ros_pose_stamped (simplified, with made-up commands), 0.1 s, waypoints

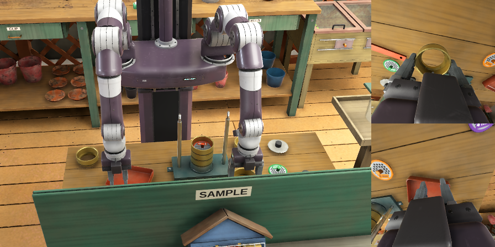R 430 -203 85, 0 0 -100, 1 -100 0, 36. L 477 224 107, 0 0 -100, 1 -100 0, 83. Base. Camera 1502 -113 1168, -78 10 -62, 11 99 2
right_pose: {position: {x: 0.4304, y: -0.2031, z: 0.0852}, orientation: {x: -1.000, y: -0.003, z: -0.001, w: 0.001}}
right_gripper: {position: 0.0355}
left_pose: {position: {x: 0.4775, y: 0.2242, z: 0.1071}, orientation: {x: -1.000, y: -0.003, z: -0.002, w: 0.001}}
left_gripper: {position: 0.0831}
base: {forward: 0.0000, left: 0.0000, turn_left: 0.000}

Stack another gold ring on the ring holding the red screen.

right_pose: {position: {x: 0.4360, y: -0.2103, z: 0.0844}, orientation: {x: -1.000, y: -0.002, z: -0.001, w: 0.000}}
left_pose: {position: {x: 0.4734, y: 0.2184, z: 0.1111}, orientation: {x: -1.000, y: -0.008, z: 0.000, w: 0.001}}
left_gripper: {position: 0.0727}
base: {forward: 0.0000, left: 0.0003, turn_left: 0.000}
